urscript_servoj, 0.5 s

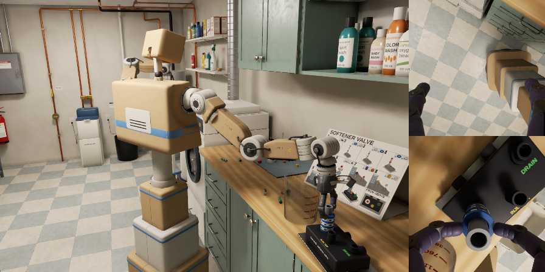R joints 5 52 79 55 23 -100 72, 49 -818 109, 0 -12 -99, -100 -5 0, 36, tips 0 -24 129, 0 28 131. L joints 132 48 -122 106 -84 26 -129, 365 367 276, 0 0 -100, 0 -100 0, 126, tips 0 75 146, 0 -74 147. Torso joints 618. Base. Camera -900 -1155 642, 70 67 -26, 68 -73 -2
servoj([0.0786, 0.9028, 1.3748, 0.9573, 0.4004, -1.7473, 1.2541]) # right
rq_move(183) # right
set_thumb([0.000, -0.024, 0.129]) # right
set_index([0.000, 0.028, 0.131]) # right
servoj([2.3068, 0.8409, -2.1271, 1.8495, -1.4662, 0.4516, -2.2440]) # left
rq_move(0) # left
set_thumb([0.000, 0.075, 0.146]) # left
set_index([0.000, -0.074, 0.147]) # left
set_torso([0.618])
set_base([0.000, 0.000, 0.0000])

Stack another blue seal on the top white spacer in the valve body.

servoj([0.0773, 0.9029, 1.3763, 0.9591, 0.3971, -1.7500, 1.2478]) # right
rq_move(169) # right
set_thumb([0.000, -0.030, 0.129]) # right
set_index([0.000, 0.032, 0.131]) # right
set_base([0.000, 0.000, -0.0004])
